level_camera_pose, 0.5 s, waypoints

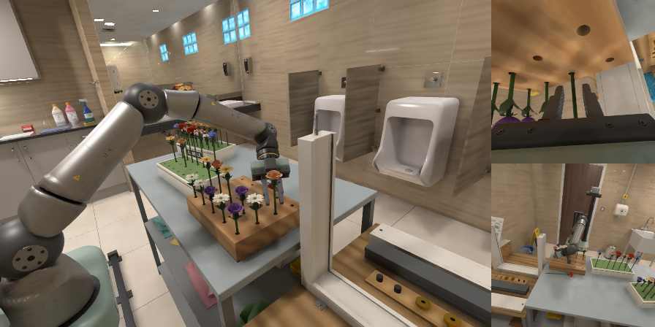R 46 339 581, 1 67 -74, 100 0 1, 28. Base. Camera 566, -4 35 93, 99 10 0
R511585395501567426600500501028 B500500500

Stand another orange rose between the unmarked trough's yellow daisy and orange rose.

R511587393501567426600500502000
